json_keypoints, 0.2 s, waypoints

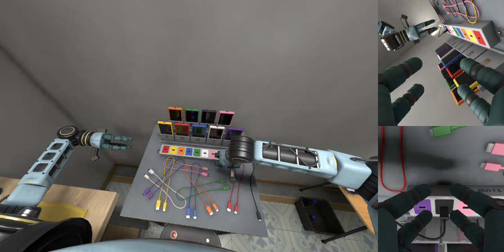R 412 -120 81, 29 -1 -96, -2 100 -1, 20, tips 19 -18 131, 19 18 131, -19 19 131, -19 -19 131. L 407 323 155, 11 -97 -21, 58 23 -78, 42, tips 19 29 131, 19 -29 131, -19 -29 131, -19 29 131. Base. Camera 131 11 620, 66 8 -75, 13 -99 0
{"right": {"points": [377.4, -119.4, 195.4, 412.2, -140.4, 80.8, 411.6, -100.1, 80.3], "thumb": [18.6, -18.3, 130.9], "index": [18.6, 18.2, 131.0], "middle": [-18.6, 18.7, 131.0], "ring": [-18.6, -18.9, 131.4]}, "left": {"points": [394.7, 440.0, 180.0, 425.6, 330.4, 130.9, 389.4, 316.1, 179.5], "thumb": [18.6, 29.3, 130.8], "index": [18.6, -29.2, 131.2], "middle": [-18.6, -29.2, 131.2], "ring": [-18.6, 29.0, 131.4]}, "base": [0.0, 0.0, 0.000]}

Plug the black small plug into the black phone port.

{"right": {"points": [363.0, -140.9, 215.6, 360.8, -167.5, 96.9, 358.7, -127.3, 94.8], "thumb": [18.6, -18.4, 130.9], "index": [18.6, 18.3, 130.9], "middle": [-18.6, 18.1, 130.9], "ring": [-18.6, -19.1, 131.7]}, "left": {"points": [394.6, 439.9, 179.9, 425.6, 330.5, 130.6, 389.3, 316.0, 179.3], "index": [18.6, -29.3, 131.4], "middle": [-18.6, -29.3, 131.4], "ring": [-18.6, 29.3, 131.4]}}
